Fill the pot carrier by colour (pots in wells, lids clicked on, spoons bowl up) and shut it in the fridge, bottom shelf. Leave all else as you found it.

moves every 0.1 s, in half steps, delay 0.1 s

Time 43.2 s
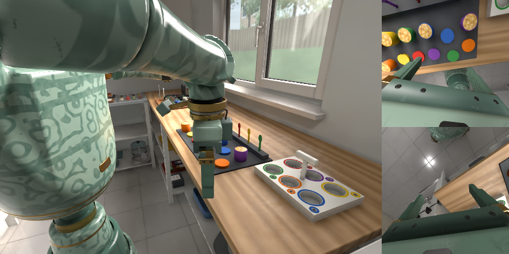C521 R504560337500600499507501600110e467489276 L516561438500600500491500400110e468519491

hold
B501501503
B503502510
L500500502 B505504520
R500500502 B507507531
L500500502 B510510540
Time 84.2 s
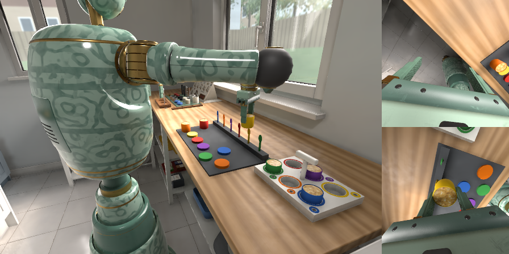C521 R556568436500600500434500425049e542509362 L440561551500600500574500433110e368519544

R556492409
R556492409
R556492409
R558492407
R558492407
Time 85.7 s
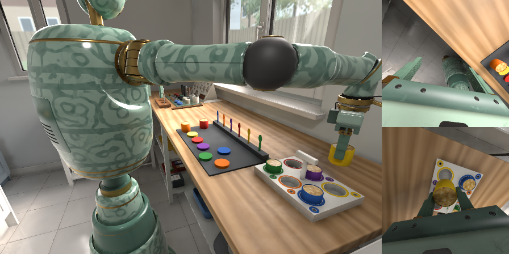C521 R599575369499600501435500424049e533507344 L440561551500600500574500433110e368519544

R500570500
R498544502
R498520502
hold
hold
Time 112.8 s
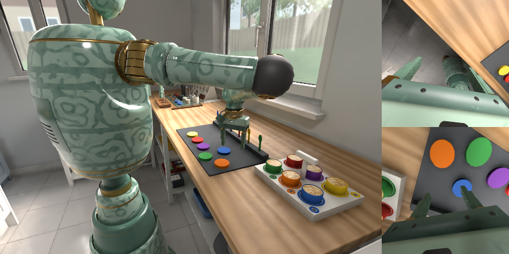C521 R534593433500600500415500553072e542515364 L440561551500600500574500433110e368519544

R471514539
R484508520500498500500
hold
hold
R500498500
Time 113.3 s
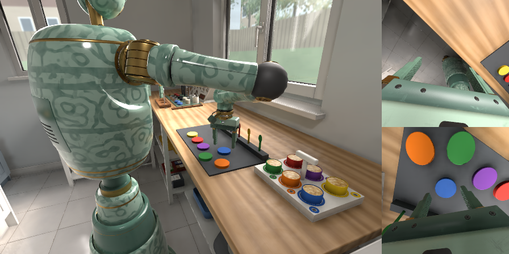C521 R530595439501600500414501551072e544518371 L440561551500600500574500433110e368519544

hold
R500500500
R500510500
R500522500
R500528500
R498530500
R498524500
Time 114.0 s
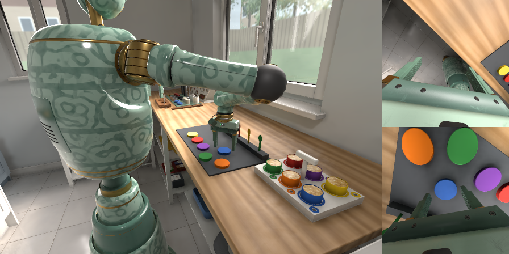C521 R530600439500600500414500551072e543520372 L440561551500600500574500433110e368519544

R500516498
hold
hold
R500498500502500502460
R500498500500500502460
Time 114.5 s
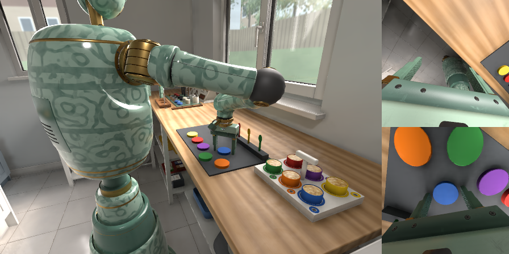C521 R530603439500600500414500551072e543521372 L440561551500600500574500433110e368519544

R498500500500500500460
R498500500500500500490
R500500500500500500490
R500500500500500500490
hold
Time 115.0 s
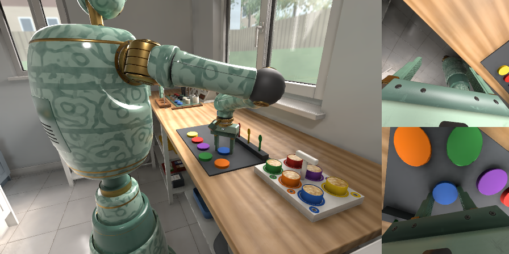C521 R530603439500600500414499551056e543521372 L440561551500600500574500433110e368519544

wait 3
R500484498
R502466496
R510446484
R519436466
R535450439
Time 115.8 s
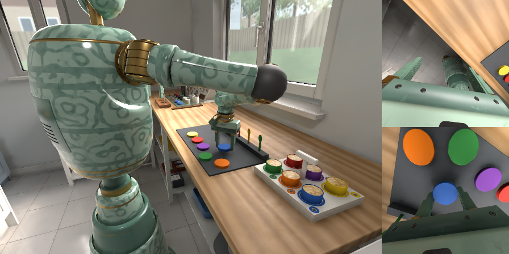C521 R531596438500600500414500551056e543518369 L440561552500600500574500433110e368519544

R550472417
R556488405
R558494403
R558496405500500498500
R558496405
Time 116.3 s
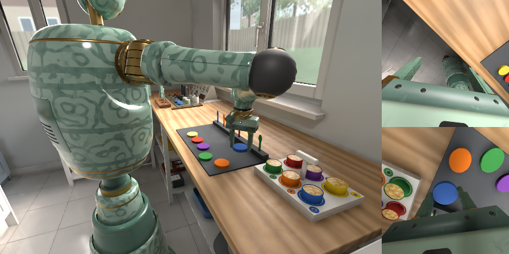C521 R545588414499600501414499551056e533508344 L440561551500600500574500433110e368519544

R558496405
R558496403
R558496403e465488457
R558494405
R558494407
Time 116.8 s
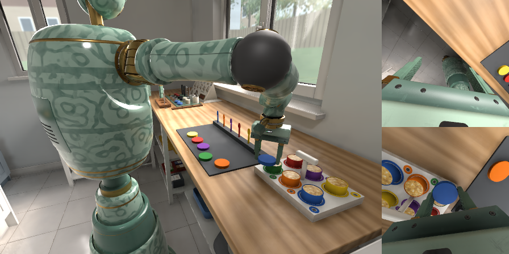C521 R561588389499600501414499551056e523504332 L440561551500600500574500433110e368519544

R556496405498500498500
R554496407
R552496415
R537496439
R523498460
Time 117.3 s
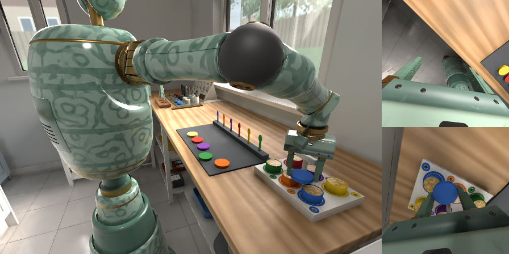C521 R576587365500600500414499551056e520502329 L440561551500600500574500433110e368519544

R510498480
hold
hold
hold
R500510502
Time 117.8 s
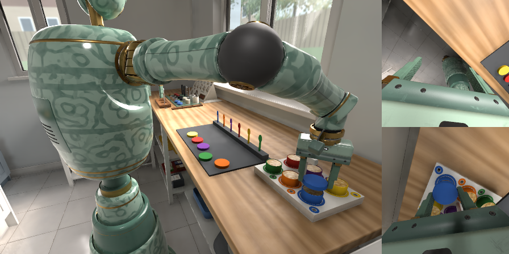C521 R578587361500600500414500551056e520502329 L440561551500600500574500433110e368519544

R498522502
R498526500
R500524500
R500522500
R500522500
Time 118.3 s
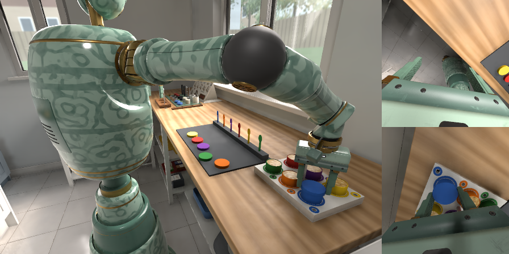C521 R578593362500600500414500551056e521503330 L440561551500600500574500433110e368519544

R500520500
R500522500
R500524500
hold
hold
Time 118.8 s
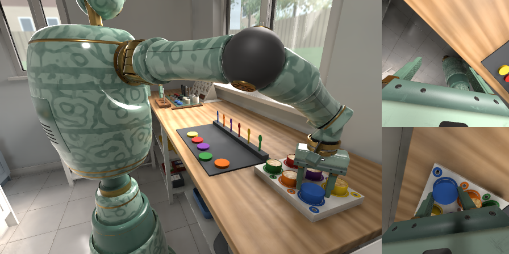C521 R578594362500600500414500551056e522504331 L439561552500600500574500433110e368519544

R500516500
R500512500
R500506500
R500500500500500500510
R500500500500500500509
hold
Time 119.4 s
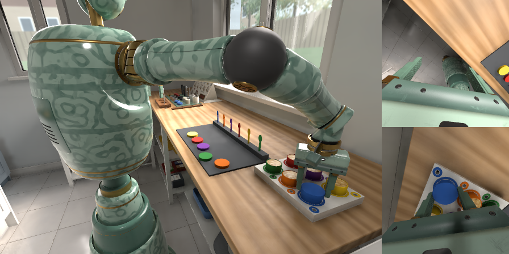C521 R578594362500600500414500551066e522503331 L440561551500600500575500433110e368519544

hold
R498496500
R500484500e492502492
R498470504e486502488
R486458516
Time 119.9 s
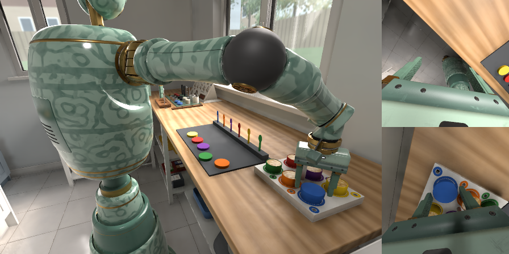C521 R578591362500600500414500551065e521504330 L440561551500600500574500433110e368519544

R473456531500500500507
R457474555
R442496575
R436508585
R432510587
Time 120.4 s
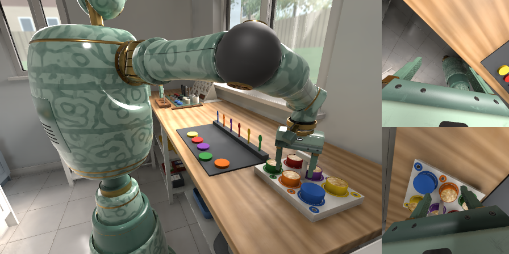C521 R566586378501600500414501551072e519502328 L440561551500600500574500433110e368519544

R432510587
R432510589
R432512587500500502500
R432512585
R432510587
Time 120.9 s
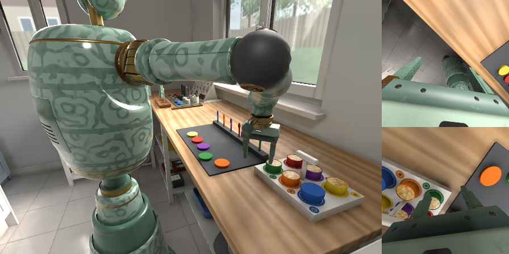C521 R547589401501600500414501551072e527505336 L440561551500600500574500433110e368519544

R432510587
R432510587
R434510587e544528575
R432510587500502502500e544526587
R434510587e540526595
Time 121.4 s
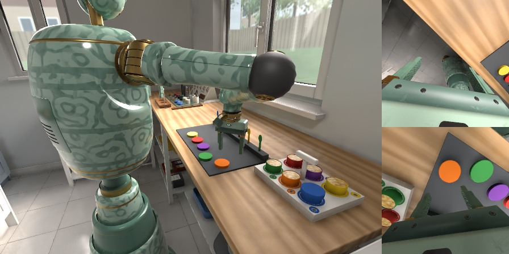C521 R531591422501600500414501551072e537512351 L440561551500600500574500433110e368519544

R430510587
R432510587
R436510581
R440508575
R455506555
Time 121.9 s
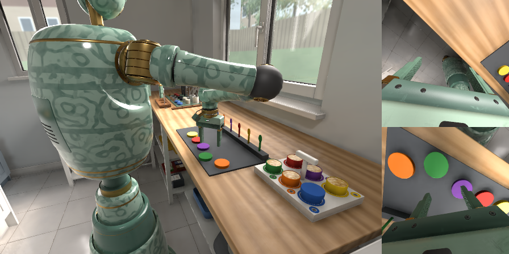C521 R511594446501600499415501552072e545521384 L440561551500600500574500433110e368519544

R471504535
R486502516
hold
hold
hold
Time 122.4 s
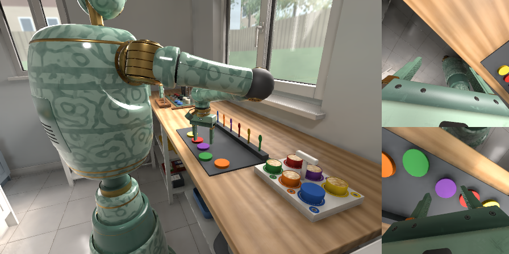C521 R508595451500600500415501552072e544523391 L440561551500600500574500433110e368519544

hold
R500510500
R500520502
R498528502
R500530500
R500524498
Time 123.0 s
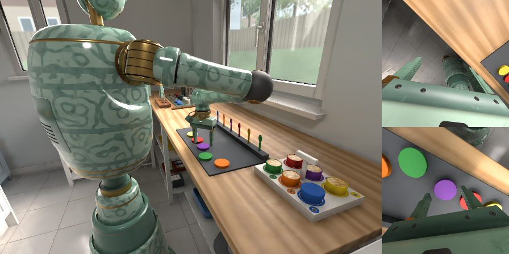C521 R507599451500600500415500552072e544525391 L440561551500600500574500433110e368519544

R500516498
hold
hold
hold
R500498500500500500460
R500500500500500500460
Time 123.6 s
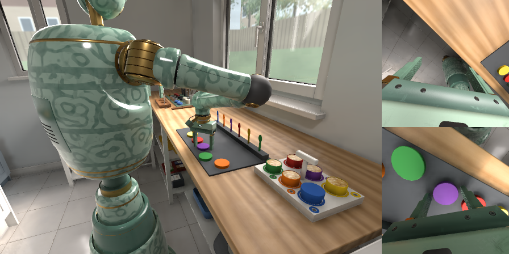C521 R507603451500600500415500552072e543527391 L440561551500600500574500433110e368519544

R500500500500500500460
R498500500500500500490
R498500500500500500490
R500500500500500500490
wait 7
R500502498
hold
hold
R500488498
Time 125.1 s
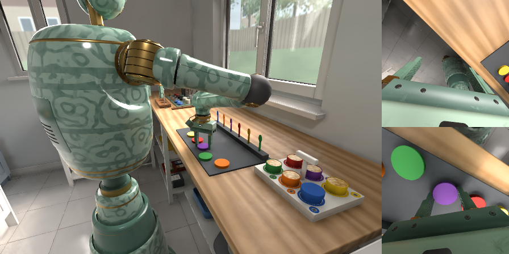C521 R508603451500600500415500552057e543527391 L440561551500600500574500433110e368519544

R500470498
R498440500
R498416500
R508404492500500502500
R520402482
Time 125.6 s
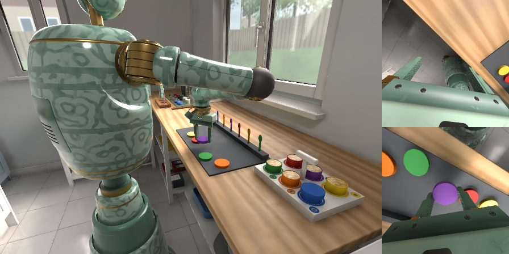C521 R508591451500600500415500552057e545521390 L440561551500600500574500433110e368519544

R541416467500502500500
R561434453500506500500
R575456444500508500500
R581470438498508500500
R581476436498508500500
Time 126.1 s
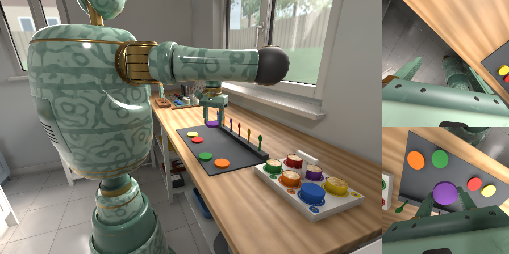C521 R523571440500600501417499556057e544508368 L440561551500600500574500433110e368519544

R583478436500506498500
R583478436500506498500
R583478436500508500500
R581478436500508500500
R581478436498506498500
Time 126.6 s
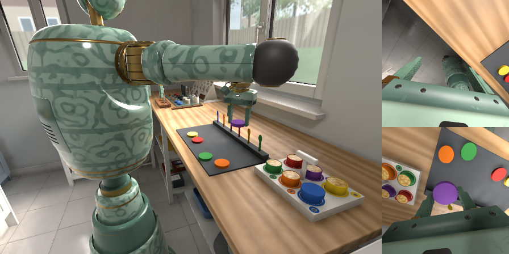C521 R543565425499600501420499560057e538506352 L440561551500600500574500433110e368519544

R581478438498506498500
R581478438500508498500
R583478436500508498500
R581478436498506498500
R581478438498506500500
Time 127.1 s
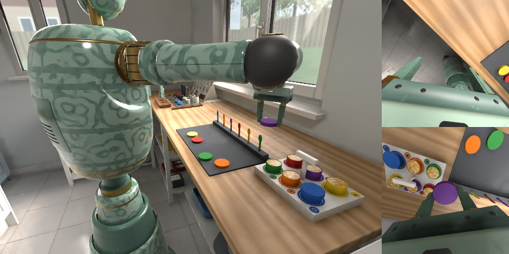C521 R568559406500600501425499566057e532505342 L440561551500600500574500433110e368519544

R583478438500508500500
R579484440500508498500
R577494442498508498500
R563524453498506498500
R545554467
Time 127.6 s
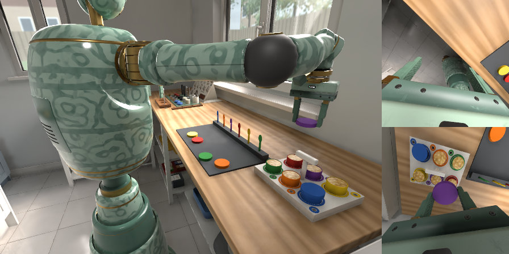C521 R589556390499600501430499571057e533505344 L440561551500600500574500433110e368519544

R524582483
R510598494
R502600500
R500592502500500498500
R498568502
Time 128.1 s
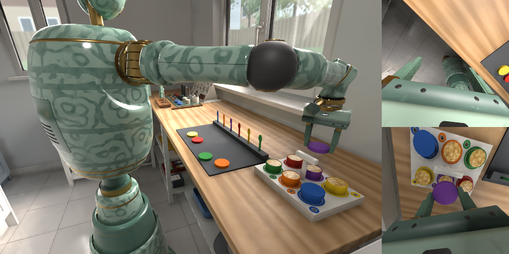C521 R594576387499600500430499571057e535508347 L440561551500600500574500433110e368519544

R498544502
R498520502
hold
hold
hold
hold
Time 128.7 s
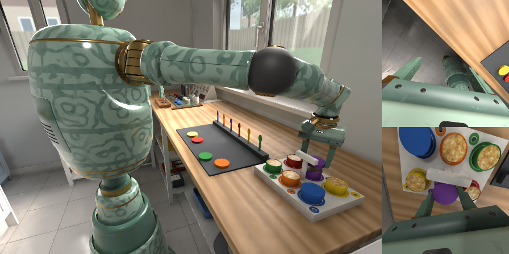C521 R594587387500600500430500571057e536510349 L440561551500600500574500433110e368519544

hold
R498498500
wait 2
R500498500
hold
R500504500
R500514498
R500522498
R500524500
R500522500
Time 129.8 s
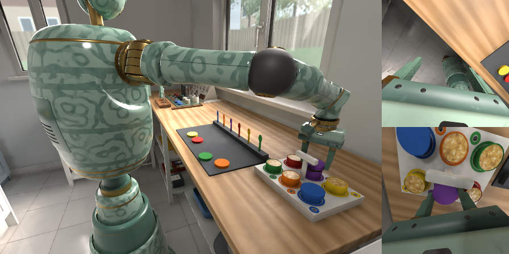C521 R594591387499600500430499571057e536511350 L440561551500600500574500433110e368519544

R500520500
R500522498500500498500
R500520498
R502520498
hold
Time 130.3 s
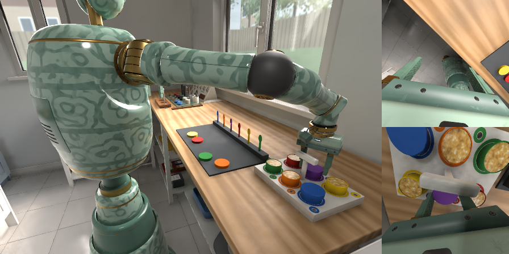C521 R594594387501600501430500571057e537512351 L439561552500600500574500433110e368519544

hold
R502516498
R502510498
R502504498
R502500498500500500510
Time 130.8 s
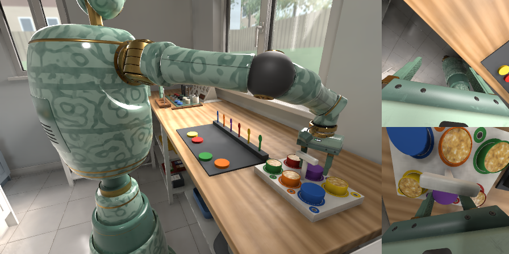C521 R594594387500600501430500571057e537512350 L440561551500600500574500433110e368519544

R500498500500502500509
R500498500
hold
R500496500
R500486500
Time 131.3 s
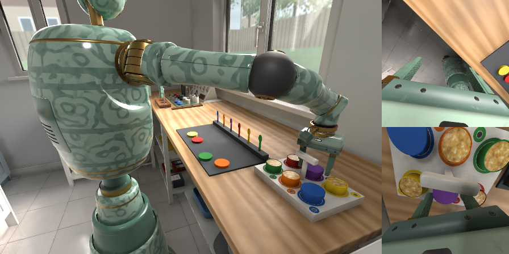C521 R594594387500600500430500572066e537512350 L440561551500600500574500433110e368519544

R500470500
R498442498
R496420500
R490412506
R480418512500498502506
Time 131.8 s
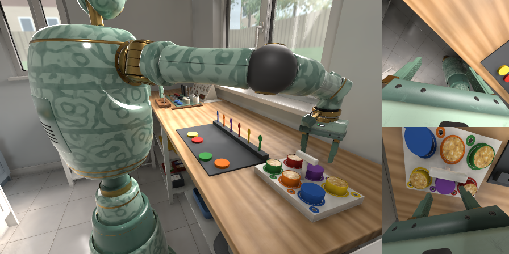C521 R593578388501600501430500572066e534508346 L440561551500600500574500433110e368519544

R474442513
R468472517500496502500
R455494529500488500500
R441508537500482500500
R427522544500480500500
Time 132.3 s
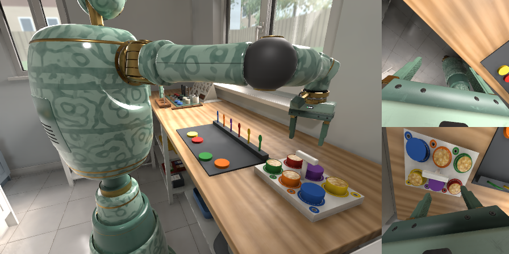C521 R583570394501600500425500566072e532506342 L440561551500600500574500433110e368519544

R419532548500480502500
R417536550500480502500
R417536550500480500500
R415536552500480500500
R415536552500482502500
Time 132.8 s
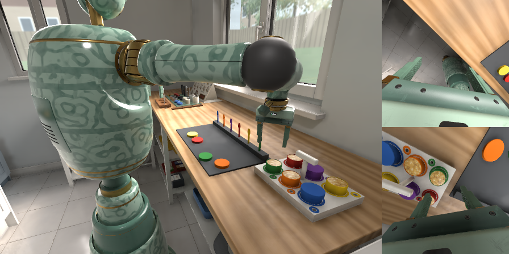C521 R560580407501600500414501550072e532507342 L440561551500600500574500433110e368519544

R417536552500482502500
R419534548500482502500
R429530542500482500500
R443526535500486500500e517512528
R459524523500490502500
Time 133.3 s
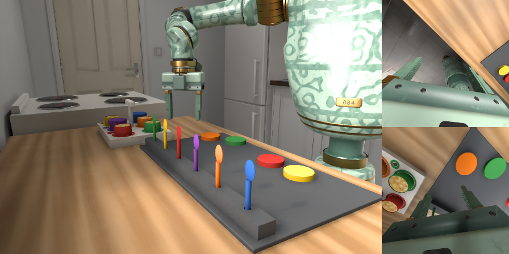C513 R498542436499600500597501477072e492465505 L616515319500600500417500556110e686473336

R526522488498494500500
R515528494
R509528497
R504516501
R502504500
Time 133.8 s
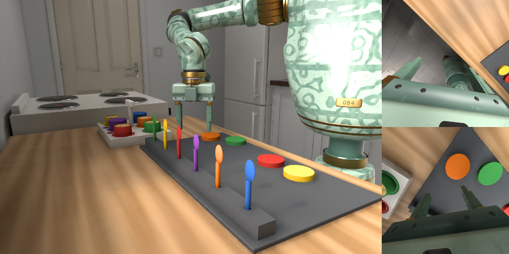C513 R502549434500600499598500480072e491467502 L616515319500600500417500556110e686473335

hold
hold
B496501501
B484504503
R502498502 B469507505
R505494507500500500500 B462508506
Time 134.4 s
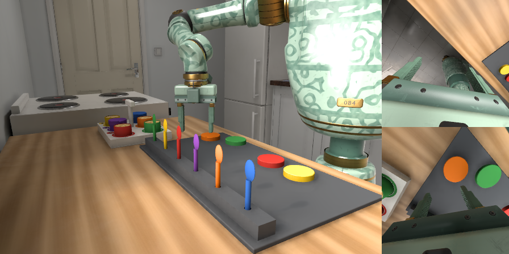C513 R505549436500600500598500480072e493468503 L619516321501600500417500555110e688473338

B467507506
B480504504
R495504493
hold
hold
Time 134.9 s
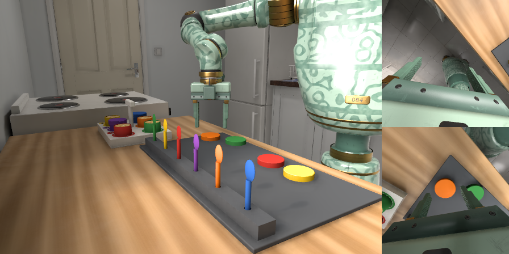C513 R514549443500600500598500482072e502468510 L630515330500600500416500554110e700473348

hold
hold
hold
R498502500
R500510500
